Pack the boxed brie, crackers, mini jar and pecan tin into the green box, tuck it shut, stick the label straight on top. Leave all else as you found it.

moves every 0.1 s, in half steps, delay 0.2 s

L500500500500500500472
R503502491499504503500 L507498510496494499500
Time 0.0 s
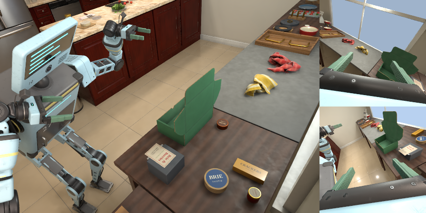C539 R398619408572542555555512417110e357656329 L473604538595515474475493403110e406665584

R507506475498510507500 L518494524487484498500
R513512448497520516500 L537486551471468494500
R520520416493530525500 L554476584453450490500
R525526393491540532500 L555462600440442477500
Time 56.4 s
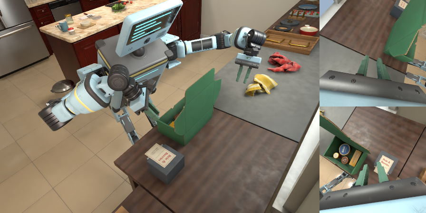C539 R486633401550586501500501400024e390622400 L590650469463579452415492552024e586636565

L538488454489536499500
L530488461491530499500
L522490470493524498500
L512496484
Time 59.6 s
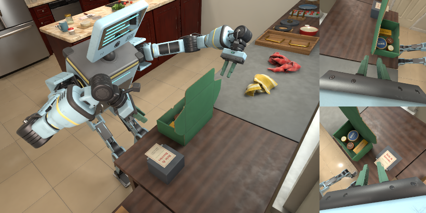C539 R475636401551584520534502406024e377624383 L570645480456574450425500566024e537630551

R578532482508450485500
R566528483506456486500
R547520489503470489500
R527512493502482493500
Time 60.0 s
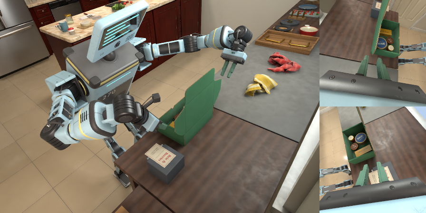C539 R493643397546576545569502428024e399632386 L570645480456574450425500566024e537630551

R511502496
R504502499500498500500
R501500497500500500500
hold
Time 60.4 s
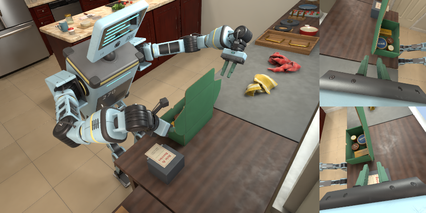C539 R497645396544574550575500434024e404633388 L570645480456574450425500566024e537630551

R500500500
hold
hold
R507510508497500503500 L493510492505500494500
R512520519492500507491 L486520483512500490491
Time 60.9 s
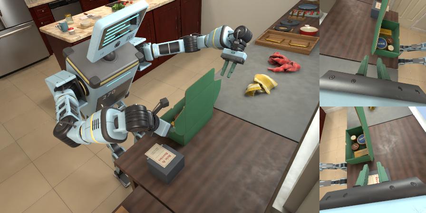C539 R497645396544574550575500434024e404633388 L570645480456574450425500566024e537630551

R519530527488500508500 L480530477517500486500
R522536529488500510500 L477534474518502484500
R519536527490500509500 L480536475516502484500
R518534524490500507497 L483534478513500488500
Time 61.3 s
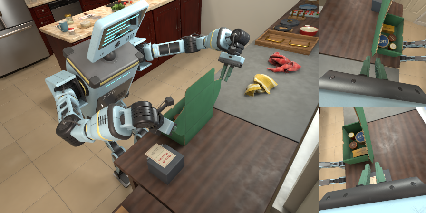C539 R500650400540580545575500434015e406633389 L567650476462582457425499566015e537631551

R516530518492500507500 L484528484511500488500
R512526513495500506500 L488522487510500491497
R506516506 L493514492
hold
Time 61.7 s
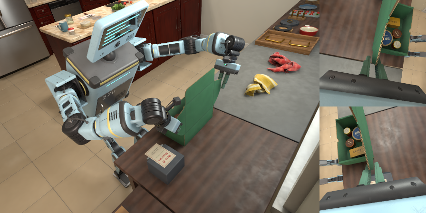C539 R504656405536584540575500434012e411634391 L563657472470589466425500566015e537632549

hold
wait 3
R500500500498500501497 L500500500500500500497
hold
R501498502500500500497 L500500500500500500497
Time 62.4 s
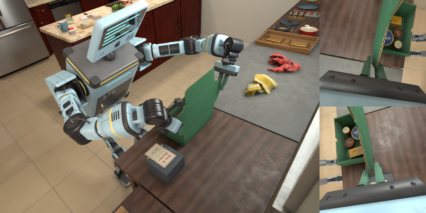C539 R504658405535585540575500434012e412634392 L563658471471590467425500566012e537632549

R500500500500500500497
R500500500
R500500500500500500497
L502500499500500500497
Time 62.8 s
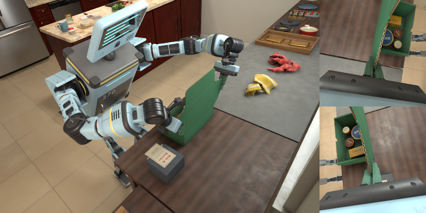C539 R504658406535585539575500434003e412634392 L563658471471590467425500566003e537632549

hold
R498500501499504498506 L498500501499494498500
R495500504499512498500 L495500504499486498506
R492500509500524500500 L490500507500476500500
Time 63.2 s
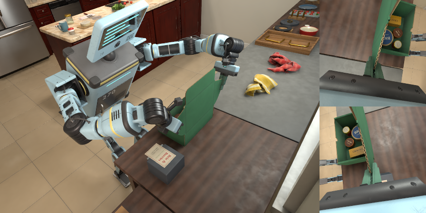C539 R504658406535585539575500434002e412634392 L563658471470590467425500567002e537632549

R488500516500538500500e456492480 L483500512500462500500
R486500521500548500500 L477500514500452500500
R485500526500554500500 L475500512500446500500
R488500527500556500500 L473500508500446500500
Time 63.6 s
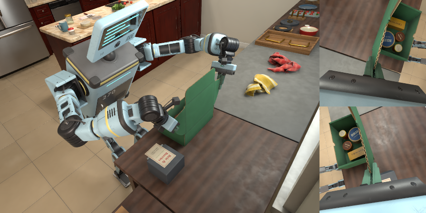C539 R503658407542585532562499422002e406634389 L561658472478590462414501552003e537633557

R490502528499556498500 L473500507500446500500
R493502530499554498500 L470500503500444500500
R495502531499554498500 L471500501497444499500e497488524
R500502532499554498500 L470500499497446499500e497486516
